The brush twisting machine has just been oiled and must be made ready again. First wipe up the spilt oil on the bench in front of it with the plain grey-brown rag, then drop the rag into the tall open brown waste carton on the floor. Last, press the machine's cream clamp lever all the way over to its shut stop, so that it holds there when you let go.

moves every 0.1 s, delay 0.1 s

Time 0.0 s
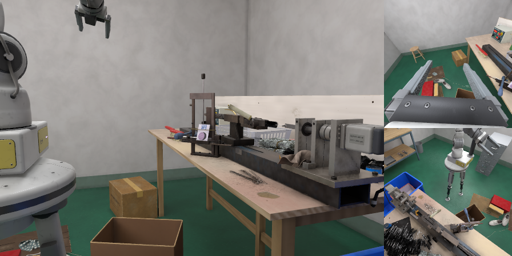C507 R412442514472534590595523521080e389390387

hold
R506503498499502500500
R516509494498504500497
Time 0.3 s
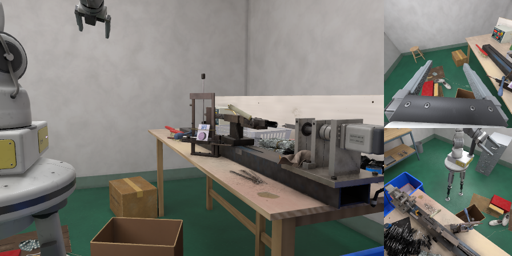C507 R412442514473534590595523520080e389390387

R528516489497506501500
R538522485495509501496
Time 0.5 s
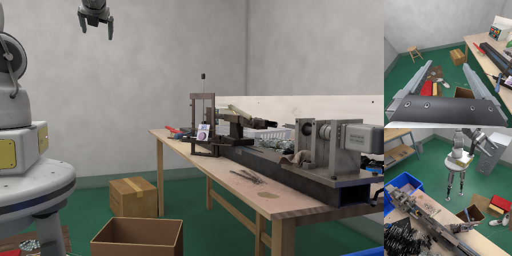C507 R417445512476535590596524516077e389390387

R544524482494511501500
R545525481494511501500
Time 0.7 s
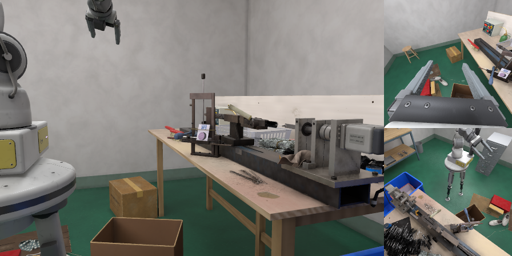C507 R428451507484540590597526506075e390390389

R546526481494511501500
R546526482494512500495
